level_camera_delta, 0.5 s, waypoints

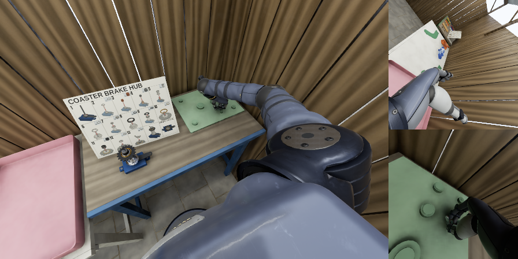R 145 640 616, 0 100 0, 95 0 30, 8, tips 16 33 124, 24 57 125, 6 57 125, -10 40 63, -21 39 57. L -610 180 7, -60 -7 80, 75 -40 53, 96, tips 15 12 123, 21 -106 124, 4 -106 125, -13 -107 122, -28 -104 102. Base. Head -36 55. Camera 1518, 0 82 58, 100 0 0

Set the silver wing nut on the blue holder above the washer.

R462456457500475500492t501517494i498491497m500489495r500500495l500501496 L500499500 B500500500 E501500
